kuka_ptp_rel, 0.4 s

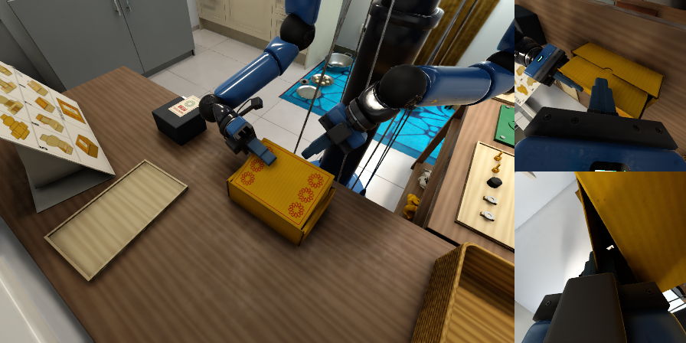R joints 15 -6 79 81 -93 4, 402 -74 869, 17 98 -13, -38 -6 -92, 11. L joints -32 -23 124 14 -66 32, 341 -6 890, 36 -49 -79, 8 86 -50, 0. Torso joints 725. Base. Camera 736 127 1308, -51 -36 -78, -60 80 2

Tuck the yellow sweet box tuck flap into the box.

R: PTP_REL {A1 -0.23, A2 -0.16, A3 1.04, A4 -0.15, A5 -0.30, A6 0.57}
R: GRIP(27.7)
L: PTP_REL {A1 -5.05, A2 12.70, A3 -4.04, A4 -15.37, A5 -18.72, A6 6.00}
